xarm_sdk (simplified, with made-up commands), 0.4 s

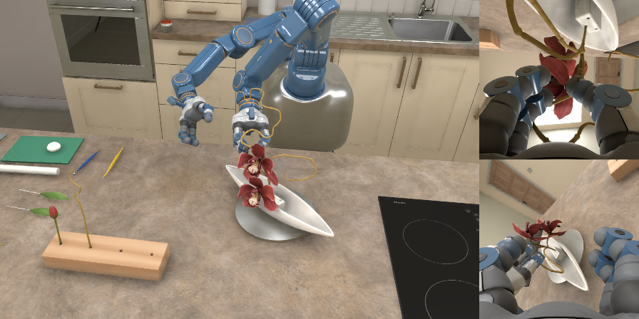R 400 500 193, -27 95 -18, 57 1 -82, 70, tips 0 -47 116, 15 45 117, -15 45 117. L 247 562 169, -3 86 -50, -100 -8 -6, 14, tips 0 19 116, 15 -18 117, -15 -18 118. Camera 312 1634 871, -2 -82 -57, -100 2 1
right.set_servo_cartesian([400.3, 500.2, 192.6, -102.2, -32.7, 22.5])
right.set_gripper_position(516)
right.move_thumb(0.0, -46.9, 115.9)
right.move_index(15.0, 45.4, 117.4)
right.move_middle(-15.1, 45.1, 117.1)
left.set_servo_cartesian([246.6, 561.8, 169.5, -172.8, 59.6, -79.4])
left.set_gripper_position(105)
left.move_thumb(0.0, 19.0, 116.1)
left.move_index(15.2, -17.8, 117.4)
left.move_middle(-15.1, -17.7, 117.6)

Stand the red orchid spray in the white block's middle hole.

right.set_servo_cartesian([400.4, 500.1, 192.9, -102.2, -32.7, 22.5])
right.set_gripper_position(519)
right.move_thumb(0.0, -47.2, 116.0)
right.move_index(15.0, 45.8, 117.4)
right.move_middle(-15.1, 45.4, 117.2)
left.set_servo_cartesian([269.1, 516.8, 200.4, -173.9, 60.6, -81.2])
left.set_gripper_position(302)
left.move_thumb(0.0, 34.6, 116.1)
left.move_index(15.2, -33.0, 117.3)
left.move_middle(-15.1, -31.4, 117.5)
